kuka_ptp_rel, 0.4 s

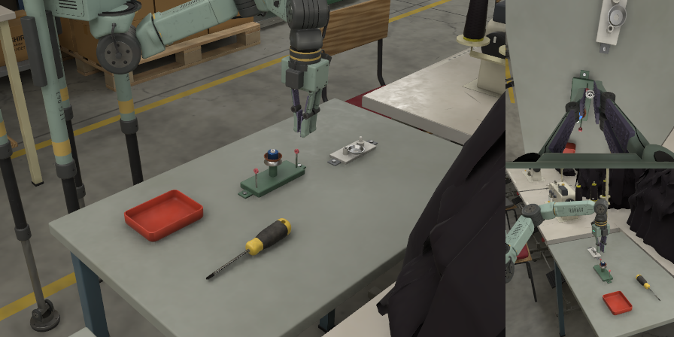R joints -33 110 85 83 70 97 -129, 773 -104 115, -1 -1 -100, 98 -21 0, 13. Torso joints 560. Base. Camera 1233 -1251 725, -39 77 -50, 90 44 -2

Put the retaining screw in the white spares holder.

PTP_REL {A1 -2.04, A2 -2.79, A3 1.63, A4 -8.55, A5 3.41, A6 0.37, A7 18.32}
GRIP(8.0)
